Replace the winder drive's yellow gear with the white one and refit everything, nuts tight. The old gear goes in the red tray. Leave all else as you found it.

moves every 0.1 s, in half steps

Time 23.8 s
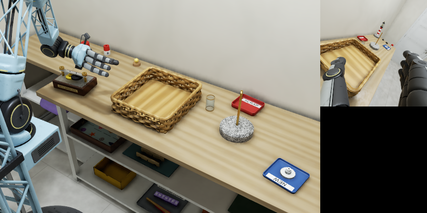C537 R440703603594526480492460409152t500408676i530590678m500590678r470590678e380583563

hold
R498502498504502500500t500503500i500497500m500497500r500497500
R496506496508504503500t500507500i500493500m500493500r500493500
R493512489518510506500t500510500i500490500m500490500r500490500
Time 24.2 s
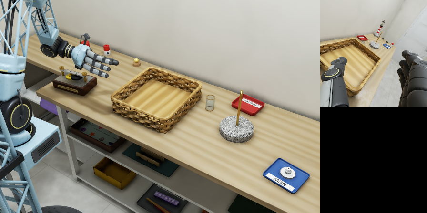C537 R439704603594528479491463407149t500412677i530585679m500585679r470585679e380583562

R489520483527518508500t500511500i500489500m500489500r500489500
R482528476539528512500t500509499i500490499m500490499r500489499
R474536474551536515500t500508499i500489499m500489499r500489499
R464542473563546516500t500506499i500489499m500489499r500490499
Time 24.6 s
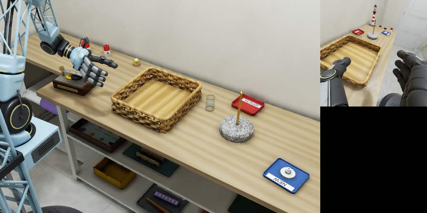C537 R435710598586542472473491404124t500423676i530571678m500571678r470571678e380582560

R456544476571556516500t500506500i500489500m500489500r500490500
R447546483573562517500t500507500i500489500m500489500r500489500
R443544491573566517500t500508500i500489501m500489501r500488501
R438542500573570515500t500509500i500489500m500489500r500488500
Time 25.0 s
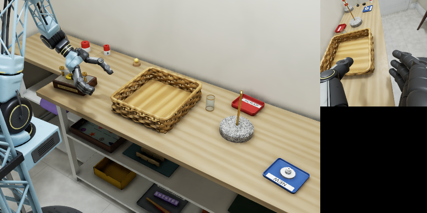C537 R424720595567566466435531431104t500431676i530558678m500558678r470558678e379579554

R437538510571576514500t500510500i500488500m500488500r500488500
R436534522569578514500t500510500i500495500m500495500r500495500
R435530530567582512500t500510500i500495500m500495500r500495500
R436526540565584512500t500510500i500497500m500497500r500497500
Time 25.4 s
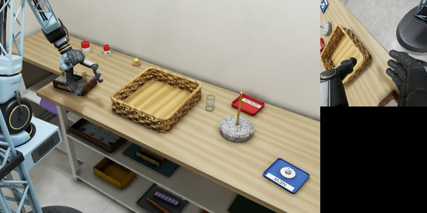C537 R410727600544585472411545495086t500441676i530550678m500550678r470550678e377576549

R439520551565588514500t500510500
R445514559563590516500t500503500i500497500m500497500r500497500
R448508566561592517500t500514498i500491499m500491499r500491499
R453502574559592517500t500501500i500499500m500499500r500499500
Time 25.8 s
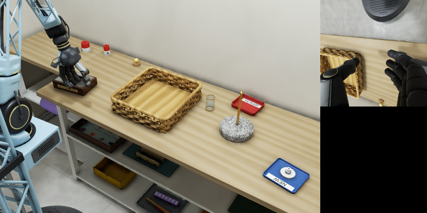C537 R398730612524597490427524564070t500451676i530544678m500544678r470544678e375575545

R461496579557594519500t500503500i500499500m500499500r500499500
R468488584556596523500i500504501m500504501r500504501
R478480586556596525500t500499500r500503500
R487474583552592527500i500502500m500502500
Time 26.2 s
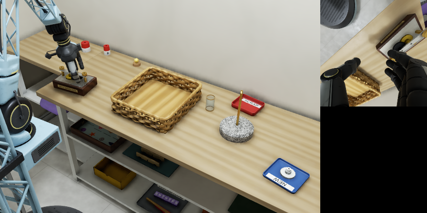C537 R392727630512598516484486598073t500451676i530547678m500547678r470547678e372573543

R495470578548584526500
R502472566540572524500
R505474553532558521500
R505480537525542516500
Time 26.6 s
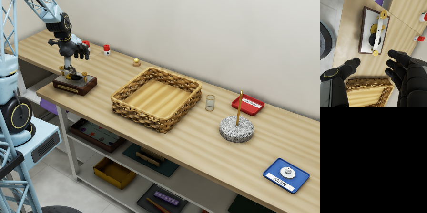C537 R393721643510593536533463587074t500450676i530547678m500547678r470548678e370573541

R506486525517528510500
R503492512510514505500
hold
hold
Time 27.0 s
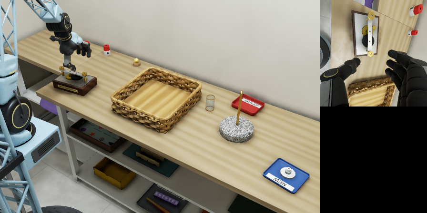C537 R393720645510591540543460581074t500450676i530547678m500547678r470548678e370572540

hold
R500504500500502500500
R502512504497516508500t500504500i500496500m500496500r500496500
R503520508495532516500t500507500i500493500m500493500r500493500
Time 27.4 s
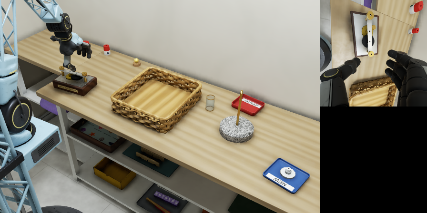C537 R393721646510592539549462578071t500451676i530546678m500546678r470546678e370573541

R505524512492554523500t500511500i500490500m500490500r500490500
R505522510489570529500t500512500i500488500m500488500r500488500
R503520510487580531500t500512500i500488500m500488500r500488500
R505520510485584529500t500512500i500489500m500489500r500489500
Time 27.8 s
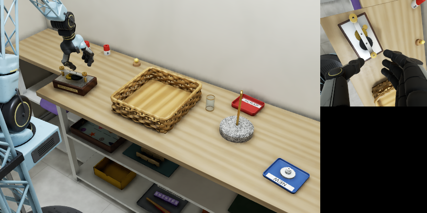C537 R394726647507596527587480546046t500463676i530533678m500533678r470533678e369576550

R505520510486584527500t500509498i500496499m500496499r500496499e492520549
R505520510486586523500t500501500i500499500m500499500r500499500e492522549
R507518511484586521500t500501500i500498500m500498500r500498500
R503520510482586517500t500506499i500497500m500497500r500497500
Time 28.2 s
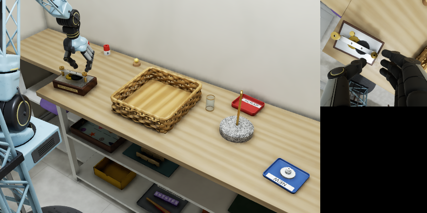C537 R395729649503599513599498489038t500468676i530529678m500529678r470529678e367580560

R503520510483584515500t500518495i500491498m500491498r500491498
R503522510483580511500t500501500i500499500m500499500r500499500
R505522510487564507500
R505524510490544503500
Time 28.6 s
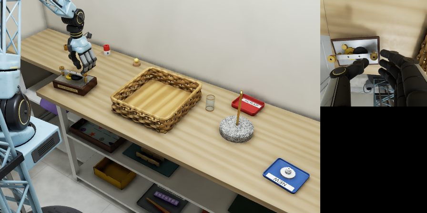C537 R396733651500600502584501446027t500475674i530526677m500526677r470526677e363586571

R503514506494524501500
R502506502t500498501
hold
hold
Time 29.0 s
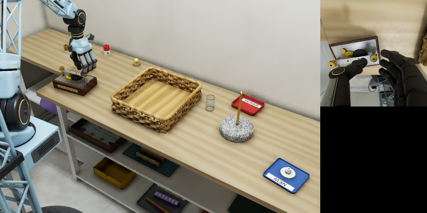C537 R396735652500600499578500437033t500470676i530527678m500527678r470527678e362588574

R502502500
R502506498t500504499i500498500m500498500r500499500
R502510498502500498500t500501500i500499500m500499500
R500512500t500503499
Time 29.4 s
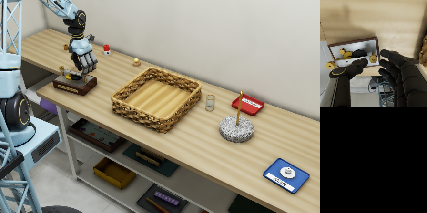C537 R396736652500600500578500437031t500472676i530526678m500526678r470527678e362588575

R500512500t500508498i500496499m500496499r500496499
R500512500t500499500i500501500m500501500r500501500
R500512500t500504499i500498500m500498500r500498500
R500512500t500497501i500501501m500501501r500501501
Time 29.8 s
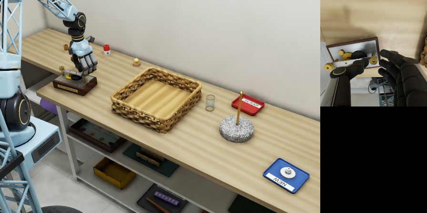C537 R396738652501600500578500437027t500474675i530525678m500525678r470526677e362589576

R500512498r500500501
R500510498
R500506498
R500506500
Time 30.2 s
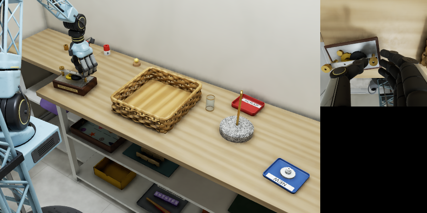C537 R396740652501600500578500437029t500473675i530526678m500526678r470526678e362589577

R500506500
R500508500
R500500500
hold
Rt500499501
